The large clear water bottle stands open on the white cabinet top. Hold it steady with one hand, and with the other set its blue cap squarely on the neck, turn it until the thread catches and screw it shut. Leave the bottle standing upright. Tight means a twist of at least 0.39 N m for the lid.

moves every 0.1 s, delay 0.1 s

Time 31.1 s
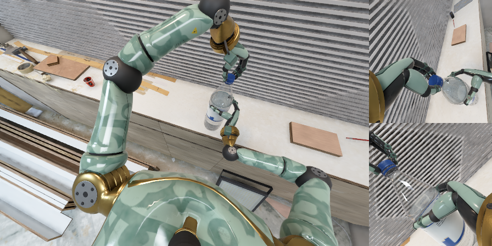C561 R541601328450499587587500550080t513493604i519586605m505585606e589595255 L541570330500600500411500455023t514479604i521443605m505444605e471547302

Rt498544499m499478498 Lt500501500i500499500m500499500
L497500499500499500500t500502500i501498500m500498500
L497500499500496500500t500503500i500497500m500497500
L498500499500488500500t500504500i500496500m500496500
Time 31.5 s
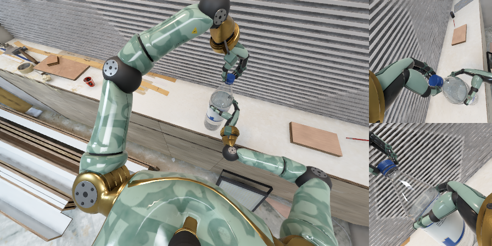C561 R541601328450499587587500550081t513493604i519586605m504585606e589595255 L541570330500600500411500455028t514482604i521441606m505442605e471546302

L498500499500478500500t500505500i499494500m500493500
L498500498500469500500t499503500m500496500
L498500498500462500500i499498500
L499500499500459500500
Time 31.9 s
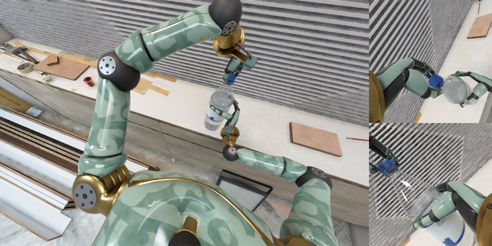C561 R541601328450499587587499550081t513493604i519586605m504585606e589595255 L540570330500600500435500424038t513486604i521435606m505436605e472543299

L499500499500458500500
L498500499500458500500
L498500499501459500500
L498500499501466500500
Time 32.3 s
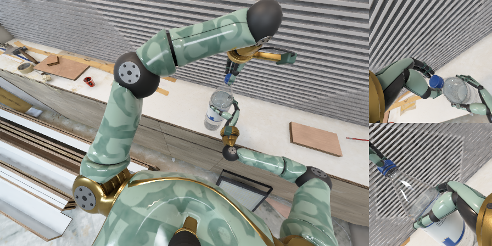C561 R541601328450499587587499550081t513493604i519586605m504585606e589595255 L540570330500600500493500400038t513486604i520435606m505436605e483539292

L498501498500474500500
L498501498500485500500
hold
hold
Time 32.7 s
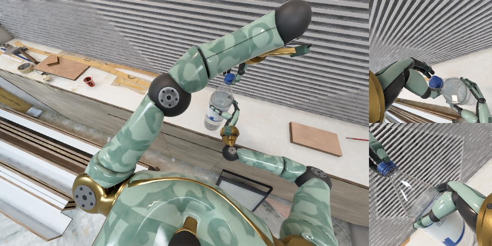C561 R541601328450499587587499550080t513493604i519586605m504585606e589595255 L541570330500600500526500403038t513486604i520435606m505436605e497543285

hold
L497501498t500495500i500506500m500505500
L498502497
Lt500495500i500506500m500505500
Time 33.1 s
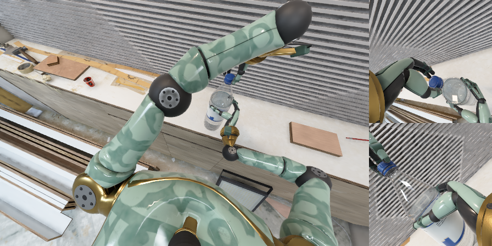C561 R541601328450499587587499550080t513493604i519586605m504585606e589595255 L541570330500600500525500403034t513484604i520438606m505438605e497544285

L497501497500501500500t500496500i500507500m500505500
L497501498t500499500i500507500m500505500
Lt500494499i499505499m500504499
Lt502479494i498511496m500510496
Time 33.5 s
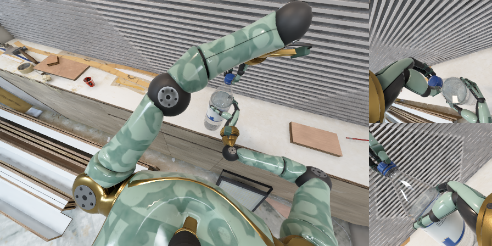C561 R541601328450499587587499550081t513493604i519586605m504585606e589595255 L541570329500600500525500403027t513482605i521443606m505442606e496543285

L497501497500501499500t504465485i497517493m499515492
Lt504463482i497519492m499517491
L497500498500502500500t504463483i497521492m499519492
L497500498500506500500
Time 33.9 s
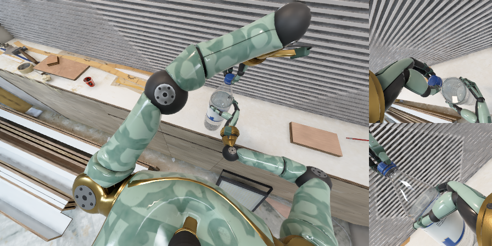C561 R541601328450499587587499550081t513493604i519586605m504585606e589595255 L541570329500600500523500403023t513478604i520443605m504443605e495543285

L497500498500512500500
L497500499500521500500
L497500499500528500500
L497500498500531499500
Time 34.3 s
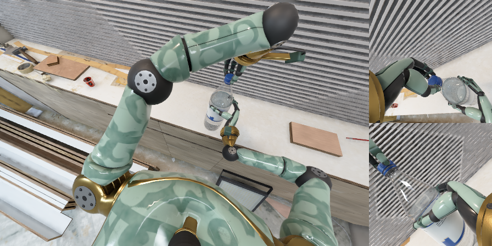C561 R541601328450499587587499550080t513493604i519586605m504585606e589595255 L541570329500600501499501400022t514479604i520444605m503444605e489540288

L497500499500530499500
L498500499500526500500
L499500498500521500500t499464482i497522491m502516492
L499500498500518500500
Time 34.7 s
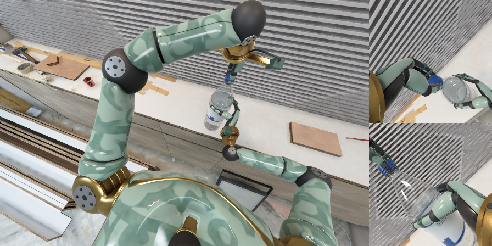C561 R541601328450499587587499550081t513493604i519586605m504585606e589595254 L541571329500600501458501409022t519478604i520443606m503445605e478539294

L498500498499517500500t495464483
L498500498499515500500
L499500497500514500500
L500500497500513500500t492464482i501524491
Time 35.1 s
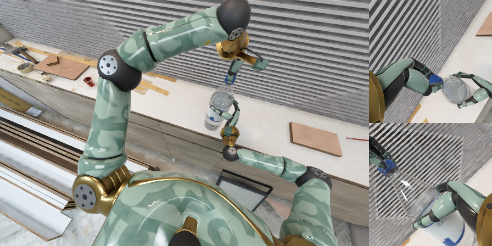C561 R542601328450499587587499550081t513493604i519586605m504585606e589595254 L541571329500600500438500422022t521478604i516442605m505445605e474541297

L500500497500512499500t490465482
L499500498500511499500
L499500497500509500500t489465482i496521492
hold
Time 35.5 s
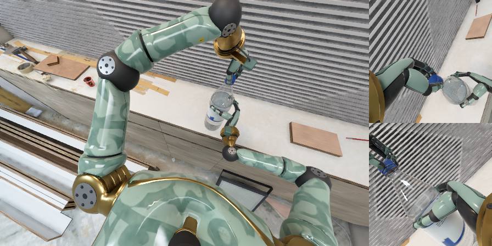C561 R542601328451499587587499549081t513493604i519586605m504585606e589595255 L541571329500600501426501432021t521478604i522444606m505445605e472543299

Lt488465482
L499500498499502500500
Lt487465482
hold
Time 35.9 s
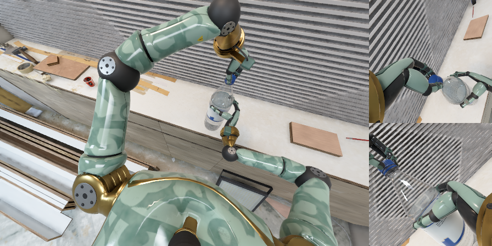C561 R542601328451499587587499549080t513493604i519586605m504585606e589595255 L541571329500600500425500434021t521477604i519443606m505445605e472543299

R499498499500500500500 L499500497
hold
Rt499543500i498471503m501477499
hold
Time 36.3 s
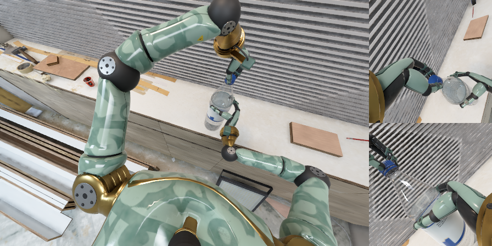C561 R542601327452499588588500548080t512493604i518586605m503585606e588595255 L541571329500600500425500434021t520477604i519443606m505444605e472543299

R499497498500500500500
hold
hold
hold
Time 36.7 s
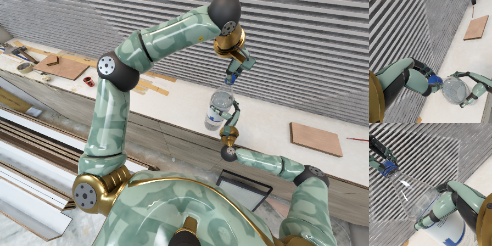C561 R542601327454499589589500546081t510492604i517587605m503585606e588595255 L541570328500600500425500434021t519477604i519443606m505444605e472543298

R499497498500500500500
hold
hold
Rt504543500i500471502
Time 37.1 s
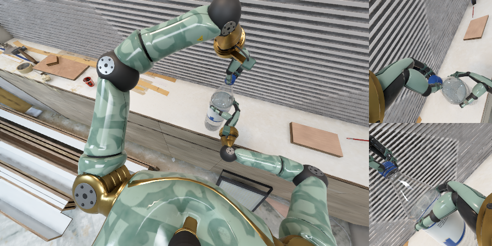C561 R542600327455499589589501545081t509492604i516587605m503585606e588595255 L541570328500600500425500434022t519477604i519443606m505444605e471543298

hold
R499502499501497499500t502524503i500484503m501487500 L499500497500499500500t495479492i499512496m500510496
R498505499501495499500t500502500i500499500m500499500 L498500497500495500500t499498500i500501500m500501500
R498505499500495499500t499499500i500502500m500501500 L498500497500492500500t500501500i500499500m500499500
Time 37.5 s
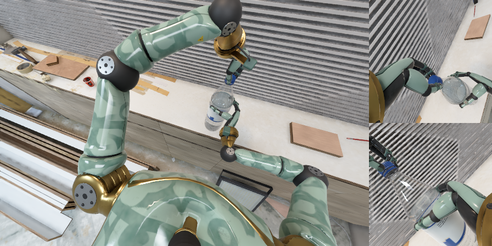C561 R542601327454498589589500546081t511492604i517587605m503585606e588595255 L541570328500600500427500432022t519478604i519443606m505443605e471543298

R498504500t498498499i499502499m500502500 L498500498500490500500t499502500i500498500m500497500
R498503500499498499500t498497499i499503499m500503499 L499500499500490500500t499503500i499497500m500496500
Rt499495498i499506497m500507497 L499499500500493500500t498507500i500494500m500493500
R499501499t501488494i500514490m500516491 L498496499500496500500t496514500i500485499m501484499
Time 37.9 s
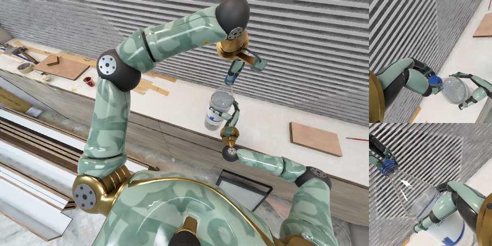C561 R541602328450499587587499550081t510489603i517591603m503589605e589595254 L541570328500600500438500422029t519481604i519439606m504439606e473541297

R500500496t504485491i501516488 L497491498t495513500
R502499493t502489493i501510493m500511493 L495485496t495509500i500492499m501493499
R504500489 L492479494i500499500m500499500
R507500484t500498498 L488477492t498501500
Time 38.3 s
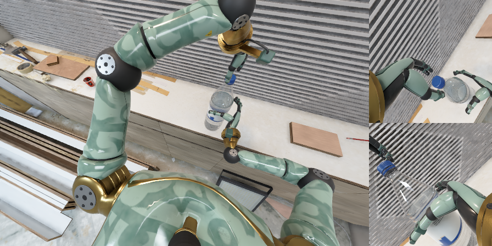C561 R542602326450499587587499550081t512474595i517606593m503604596e590595253 L540565327500600500439500420056t514494604i519426605m505426605e474539296

R511500479m500501499 L483480489
R514500475t499500499 L479484486
R514500473t501500499 L477488485
R512500475 L477492486
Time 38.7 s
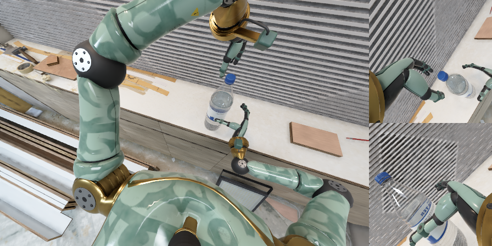C561 R548602316450499587587499550081t512473594i517605594m503606595e595594246 L533557323500600501439501420056t513495604i519427605m505426605e469536294

R509500481 L481496489
R505500489 L488499493
R501500496 L494500497
hold
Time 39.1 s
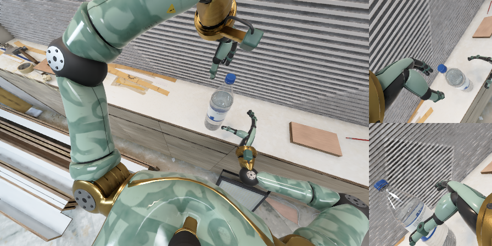C561 R552602310450499587587499550081t513473593i517605594m503606595e600592238 L527555320500600501439501420055t513495604i519427605m505426605e462534294

R499500499
hold
hold
hold
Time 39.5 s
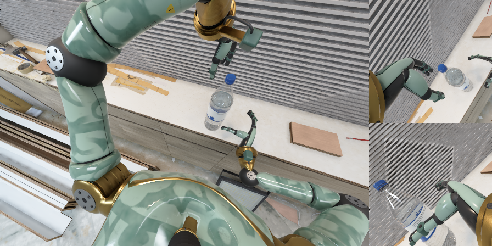C561 R552602309450499587587499550081t513473593i517605594m503606595e599592238 L527555319500600500439500420055t513495604i519427605m505426605e461534293

R497500499 L499499498
hold
hold
L499500499
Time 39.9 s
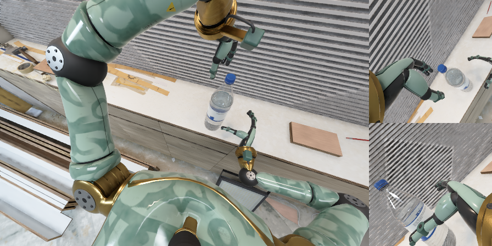C561 R552602310450499587587499550081t513473593i517605594m503606595e599593238 L527555319500600500439500420055t513495604i519427605m505426605e462534293

hold
hold
L498500499
hold
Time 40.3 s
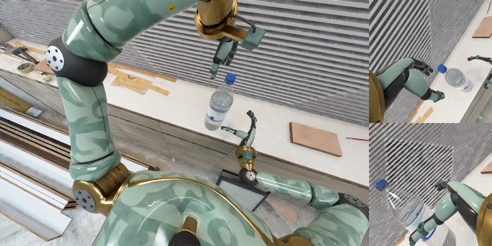C561 R552602309450499587587499550081t513473593i517605594m503606595e599593238 L527555319500600500439500420055t513495604i519427605m505426605e462534293

hold
hold
hold
hold
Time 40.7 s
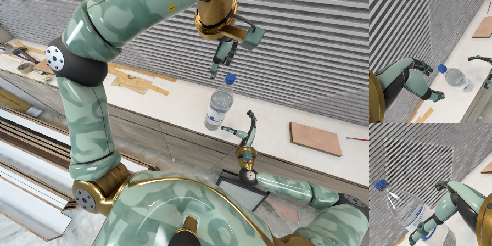C561 R552602309450499587587499550081t513473593i517605594m503606595e599593238 L527555319500600500439500420055t513495604i519427605m505426605e462534293

done
